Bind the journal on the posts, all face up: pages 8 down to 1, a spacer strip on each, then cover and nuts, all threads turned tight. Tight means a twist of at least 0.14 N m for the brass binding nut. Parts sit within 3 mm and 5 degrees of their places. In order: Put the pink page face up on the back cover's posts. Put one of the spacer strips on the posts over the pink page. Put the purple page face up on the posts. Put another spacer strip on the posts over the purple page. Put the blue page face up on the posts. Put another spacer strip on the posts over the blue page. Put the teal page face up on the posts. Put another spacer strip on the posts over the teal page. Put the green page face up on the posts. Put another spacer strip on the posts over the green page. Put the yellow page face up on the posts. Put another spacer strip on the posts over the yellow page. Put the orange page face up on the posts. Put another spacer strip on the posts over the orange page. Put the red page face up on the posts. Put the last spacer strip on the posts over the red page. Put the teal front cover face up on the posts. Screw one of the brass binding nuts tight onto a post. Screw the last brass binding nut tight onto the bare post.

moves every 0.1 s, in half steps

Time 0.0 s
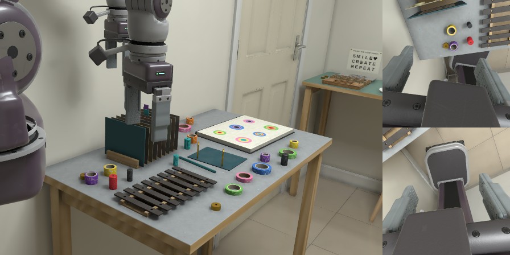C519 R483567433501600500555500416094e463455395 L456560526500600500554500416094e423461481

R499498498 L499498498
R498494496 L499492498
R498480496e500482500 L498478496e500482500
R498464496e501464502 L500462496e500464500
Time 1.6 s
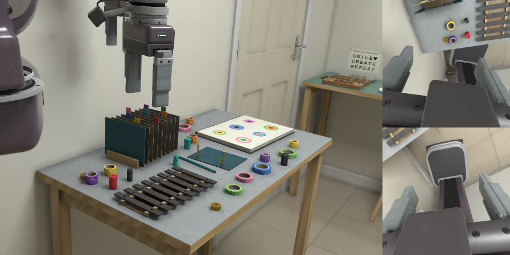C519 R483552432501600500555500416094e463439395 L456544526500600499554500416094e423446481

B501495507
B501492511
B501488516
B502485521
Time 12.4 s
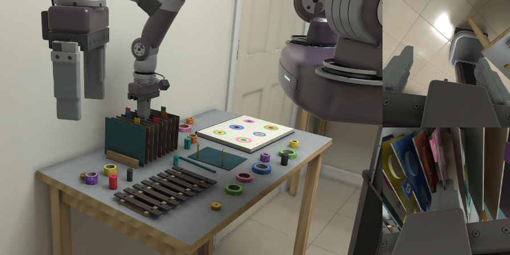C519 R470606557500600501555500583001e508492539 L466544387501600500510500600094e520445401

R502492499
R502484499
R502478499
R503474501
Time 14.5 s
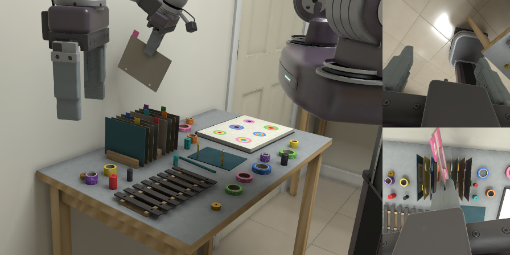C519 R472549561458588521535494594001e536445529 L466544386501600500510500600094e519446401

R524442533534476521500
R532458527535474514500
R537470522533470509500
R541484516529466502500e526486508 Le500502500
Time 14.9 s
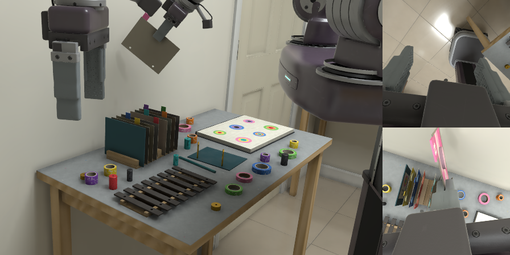C519 R479540567442575532517473595001e547440528 L466544386501600500510500600094e519446401

R539494508527464496500
R544506504526458494500
R549514501528454494500
R550524499525454493500
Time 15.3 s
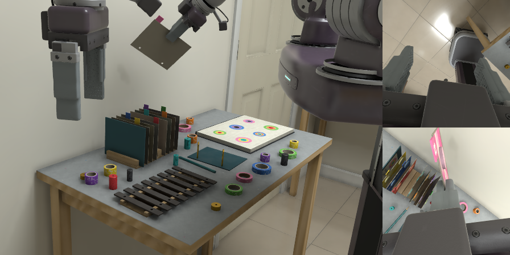C519 R488541568435571527486454587001e551439531 L465544387501600500510500600094e519446401

R548530495522454494500
R549538490516454497500
R547542487513456499500
R542544487509456500500
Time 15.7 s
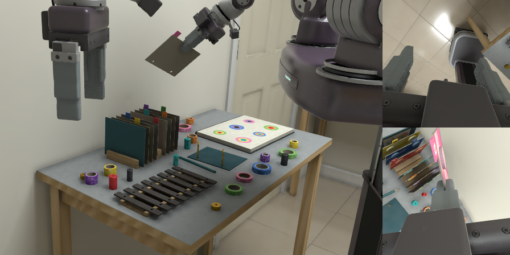C519 R498549566430570513457443570001e553443541 L466544387501600500510500600094e519446401

R538544487506456504500
R537544485504454509500
R533540485504454514500
R530538484504454518500
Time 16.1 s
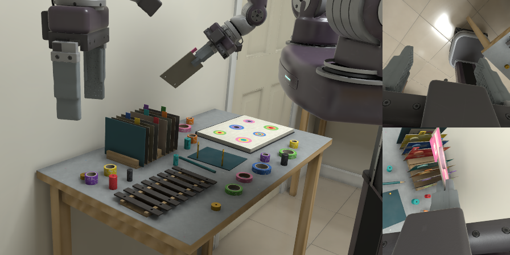C519 R506559563425565491440437549001e556453556 L466544387501600500510500600094e519446401

R531538486505454520500
R532538487505454524500
R532538489506452528500
R536542492510448531500
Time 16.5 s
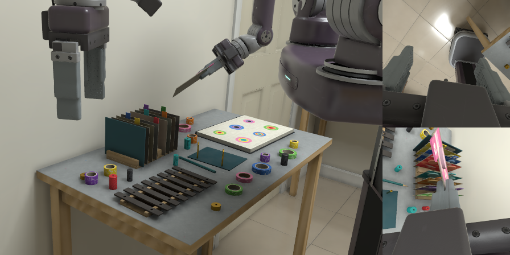C519 R512567560422552465439424524001e561469570 L466544387501600500510500600094e519446401

R542548496511448532500
R549556497513448532500
R552564498514448531500
R555576500516450530500
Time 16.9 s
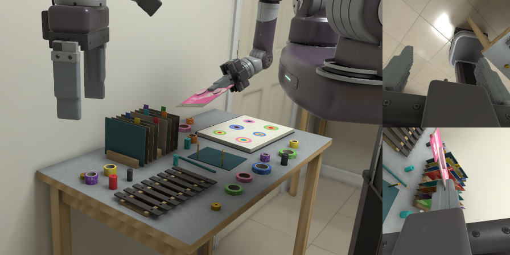C519 R522580560431538439456410494001e566491581 L466544387501600500510500600094e519446401

R555584505517454527500
R545586507516462521500
R536582510514470516500
R521564508511482510500
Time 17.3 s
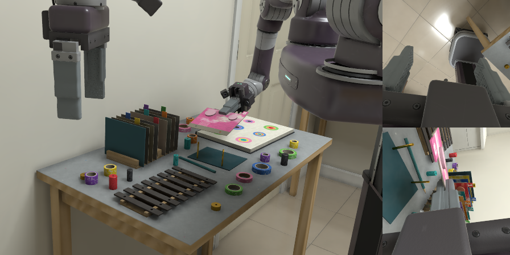C519 R533599562445534424477406474001e568514583 L466544387501600500510500600094e519446401

R509544505509492505500
R503522501
R501506497
hold
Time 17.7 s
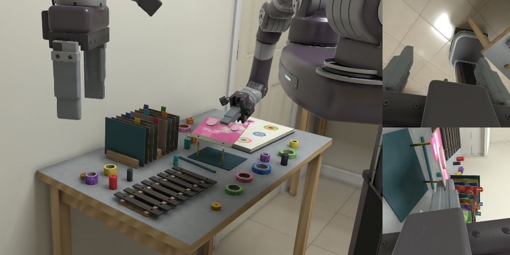C519 R534605563447536423480407470001e568521583 L466544387501600500510500600094e519446401

R502498499500500500500
hold
hold
R501502497
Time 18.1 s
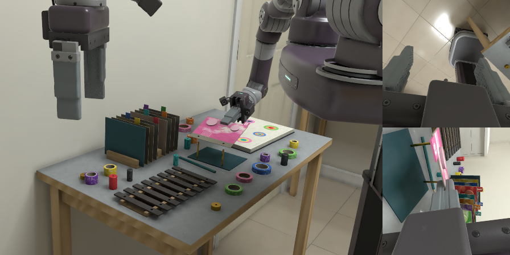C519 R534605563447536423480407470001e568521583 L466544387501600500510500600094e519446401

R503506496
R505510496502500499500
R505508496
R503504496
